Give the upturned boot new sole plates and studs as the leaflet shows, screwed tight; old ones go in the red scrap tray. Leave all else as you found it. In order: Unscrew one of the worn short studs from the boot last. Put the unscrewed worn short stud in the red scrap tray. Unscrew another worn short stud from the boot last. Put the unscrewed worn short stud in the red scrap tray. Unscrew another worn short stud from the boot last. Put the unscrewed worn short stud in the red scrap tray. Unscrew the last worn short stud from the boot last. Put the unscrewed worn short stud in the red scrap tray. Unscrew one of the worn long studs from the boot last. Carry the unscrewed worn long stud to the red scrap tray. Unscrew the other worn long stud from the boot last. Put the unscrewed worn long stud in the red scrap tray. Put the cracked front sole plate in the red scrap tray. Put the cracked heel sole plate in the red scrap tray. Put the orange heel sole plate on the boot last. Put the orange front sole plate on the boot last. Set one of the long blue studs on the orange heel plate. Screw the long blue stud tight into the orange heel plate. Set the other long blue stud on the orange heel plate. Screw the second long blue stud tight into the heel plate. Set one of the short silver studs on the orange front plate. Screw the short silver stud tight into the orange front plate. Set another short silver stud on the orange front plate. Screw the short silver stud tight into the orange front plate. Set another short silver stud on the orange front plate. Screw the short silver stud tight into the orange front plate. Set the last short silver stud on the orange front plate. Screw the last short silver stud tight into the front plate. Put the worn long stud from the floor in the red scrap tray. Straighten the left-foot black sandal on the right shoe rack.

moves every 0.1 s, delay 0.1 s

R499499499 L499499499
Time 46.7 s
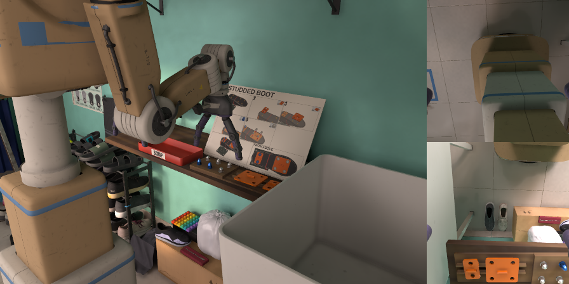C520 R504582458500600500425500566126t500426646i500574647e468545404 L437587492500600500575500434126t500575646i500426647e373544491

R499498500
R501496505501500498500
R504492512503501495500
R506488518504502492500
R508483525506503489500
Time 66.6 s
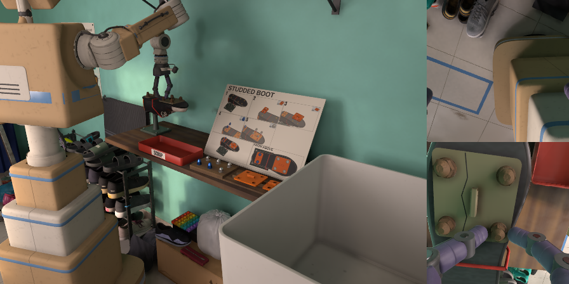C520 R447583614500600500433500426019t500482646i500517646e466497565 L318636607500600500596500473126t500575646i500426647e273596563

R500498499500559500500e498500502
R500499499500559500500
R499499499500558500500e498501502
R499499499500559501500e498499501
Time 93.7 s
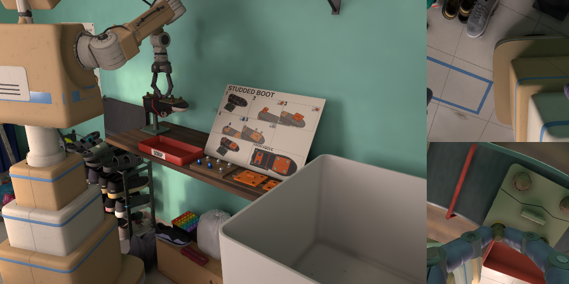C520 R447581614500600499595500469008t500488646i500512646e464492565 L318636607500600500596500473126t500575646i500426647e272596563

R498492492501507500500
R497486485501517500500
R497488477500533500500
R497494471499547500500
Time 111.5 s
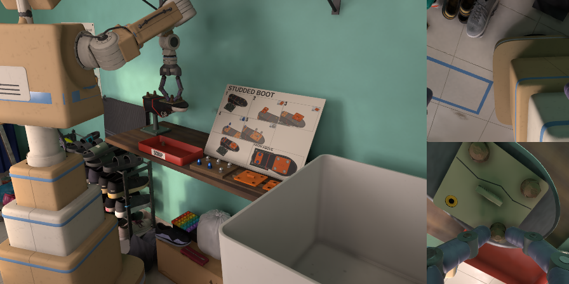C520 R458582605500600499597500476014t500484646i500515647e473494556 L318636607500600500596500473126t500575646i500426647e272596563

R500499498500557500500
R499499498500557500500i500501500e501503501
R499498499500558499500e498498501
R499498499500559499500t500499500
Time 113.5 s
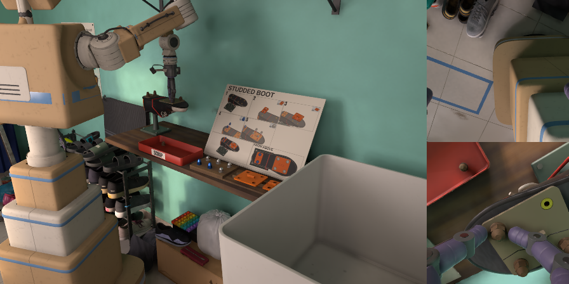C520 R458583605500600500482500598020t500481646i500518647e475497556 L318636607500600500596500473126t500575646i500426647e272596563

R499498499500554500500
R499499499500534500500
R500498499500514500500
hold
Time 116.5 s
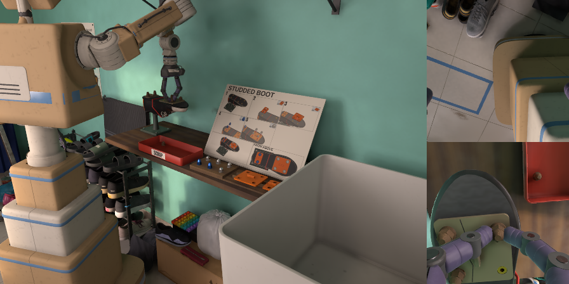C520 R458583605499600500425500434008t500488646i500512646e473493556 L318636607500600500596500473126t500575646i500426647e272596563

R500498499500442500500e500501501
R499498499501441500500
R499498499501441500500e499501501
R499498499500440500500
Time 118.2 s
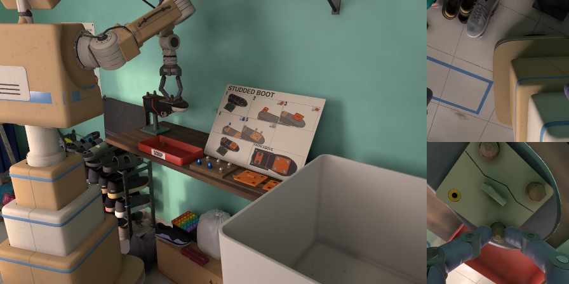C520 R458583605500600499600500495009t500487646i500513647e472492556 L318636607500600500596500473126t500575646i500426647e273596563

R499498499500548500500
R499499499500556500500
R500499499500557499500i500501500
R499498499500558499500t500499500i500501500
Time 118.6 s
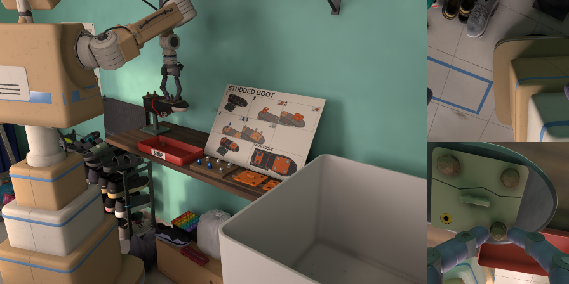C520 R458582605499600500579500439018t500483646i500517647e474495556 L318636607500600500596500473126t500575646i500426647e273596563

R499498499500558500500
R499499499500559500500e499500501
R499499499500559500500
R499498499500559500500e499501502
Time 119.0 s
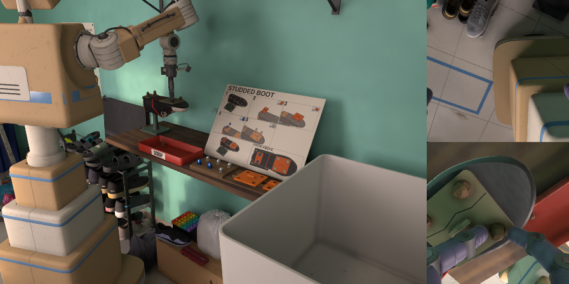C520 R458582605499600500516500401019t500482646i500518647e475497556 L318636607500600500596500473126t500575646i500426647e273596563

R499499499500559500500e498499502
R499499499500559500500
R499499499500558500500e499501502
R500499499500559500500e497498502
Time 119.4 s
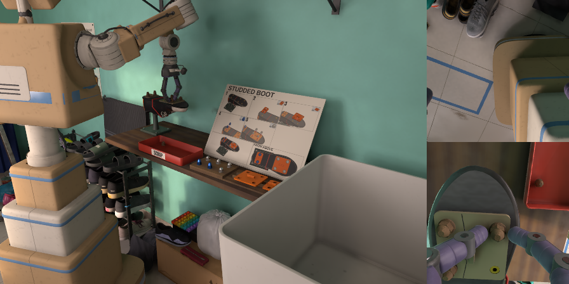C520 R458582605500600500428500431019t500482646i500518647e475497556 L318636607500600500596500473126t500575646i500426647e272596563

R499498499500558500500
R499498499500558500500e498499502
R499499499500558500500
R499499499500558500500e499501502
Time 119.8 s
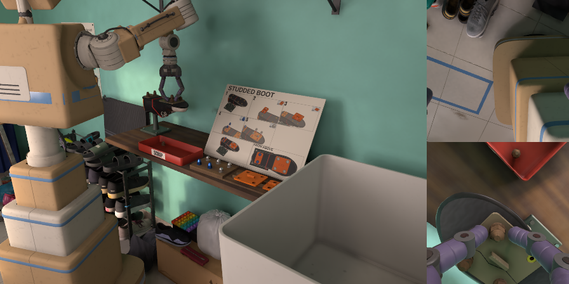C520 R458582605500600500400500499019t500482646i500518647e475497556 L318636607500600500596500473126t500575646i500426647e272596563

R499499499500559500500e498499502
R499498499500559500500
R499498499500557500500e499501502
R500499499500558500500e498498501
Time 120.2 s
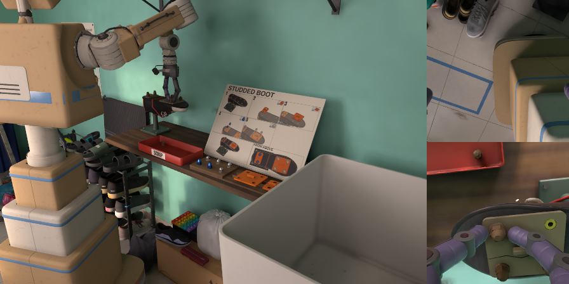C520 R458582605500600500443500582019t500482646i500518647e475497556 L318636607500600500596500473126t500575646i500426647e273595563

R499498499500559500500
R499499499500558500500e501505502
R499499499500555500500
R499499499501535500500
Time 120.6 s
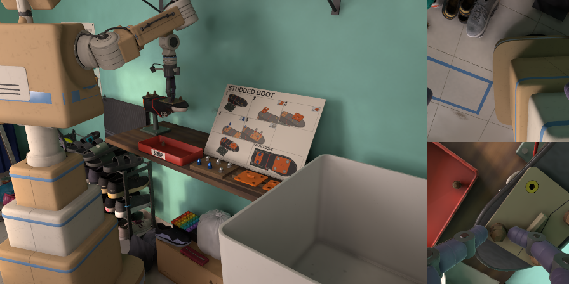C520 R458582605500600500514500599019t500482646i500518647e475497557 L318636607500600500596500473126t500575646i500426647e272596563

hold
R499498499500502500500
R499498499
hold
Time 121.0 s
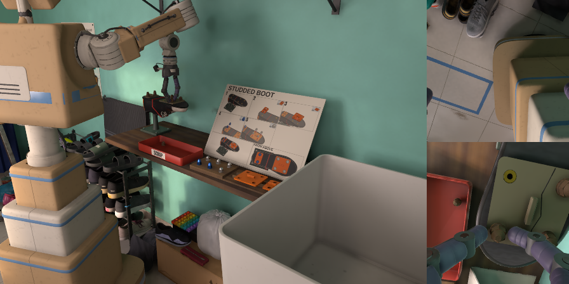C520 R458583605500600500554500584019t500482646i500518647e476499556 L318636607500600500596500473126t500575646i500426647e272596563

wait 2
Rt500505500i500494500
hold
Rt500505500i500494500
Rt500505500i500499499
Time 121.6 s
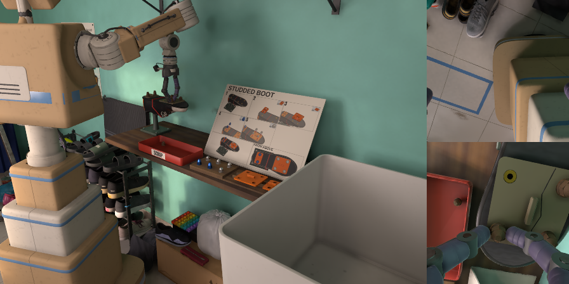C520 R458583605500600500553500585013t500485646i500515647e476499556 L318636607500600500596500473126t500575646i500426647e272596563

Rt500504498i500492497
Rt500511495i500481492
Rt500517491i500472485
Rt500518491i500471485
R499498499500487500500t500519491
R499498499500464500500i500472485e496494501
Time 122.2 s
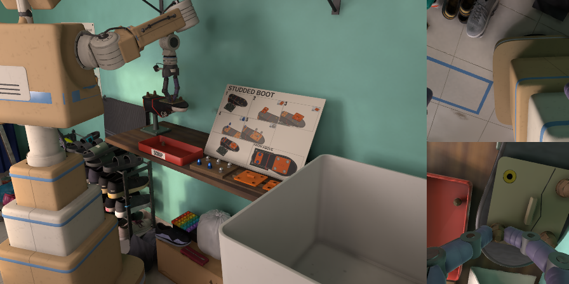C520 R458583605500600500553500585008t500488646i500512646e476499556 L318636607500600500596500473126t500575646i500426647e272596563

R499498499500447500500
R499498499500442500500t500518491
R499498499500440500500
R499498499501440500500e495491500
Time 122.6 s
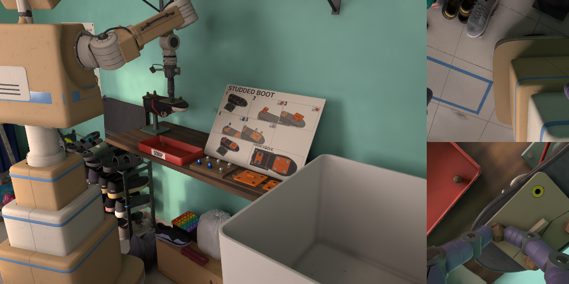C520 R458583605500600500490500599008t500488645i500512646e475497556 L318636607500600500596500473126t500575646i500426647e272596563

R499498499501441500500
R499498499500440500500
R499498499500440500500e498499502
R499498499500440499500
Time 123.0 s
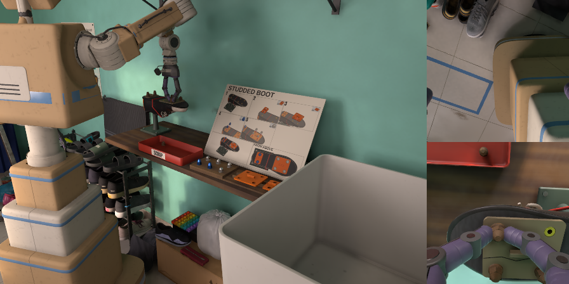C520 R458583605500600500417500556008t500488646i500512646e473493556 L318636607500600500596500473126t500575646i500426647e272596563

R499498499500440499500e499501502
R499498499500440500500
R499498499500440500500
R499498499500441500500e499501502
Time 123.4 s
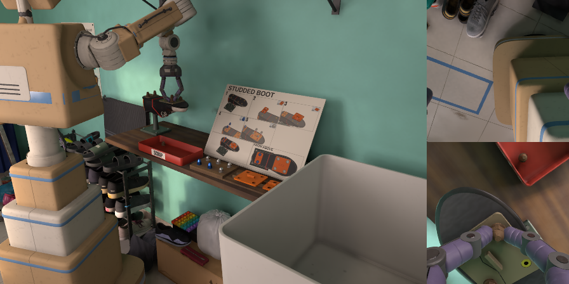C520 R458583605500600500401500483008t500488646i500512646e473493556 L318636607500600500596500473126t500575646i500426647e272596563

R499498499500441500500
R499498499500440500500e500502501
R499498499501441500500
R499498499501441500500e499500501
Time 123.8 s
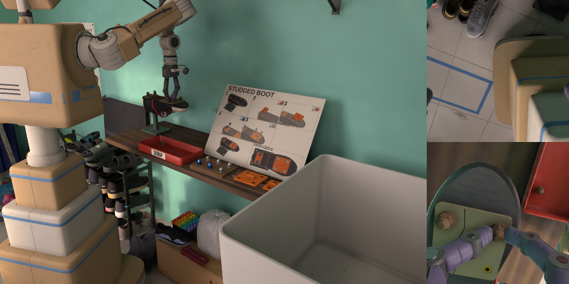C520 R458583605499600500460499408008t500488646i500512646e473493556 L318636607500600500596500473126t500575646i500426647e272596563

R499498499500441500500e500501502
R499498499500441500500
R499498499501442500500e499500501
R499498499501441500500
